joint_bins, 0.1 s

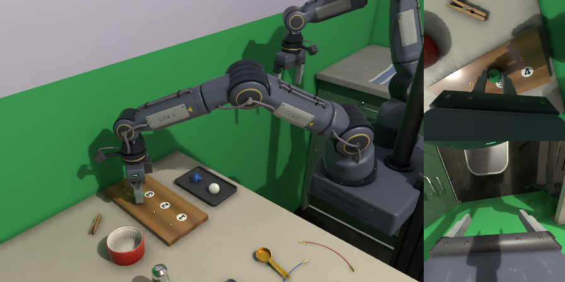R joints -53 33 -11 91 -9 71 47, 373 58 204, 0 0 -100, 0 100 0, 110. L joints 54 44 9 54 -21 68 -164, 412 661 37, -1 1 -100, 85 -52 -1, 31. Torso joints 541. Camera -351 1087 727, 63 -58 -52, -68 -73 -1

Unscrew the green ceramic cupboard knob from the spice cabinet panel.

128 128 128 128 128 128 128 255 129 128 128 128 130 128 133 58 128
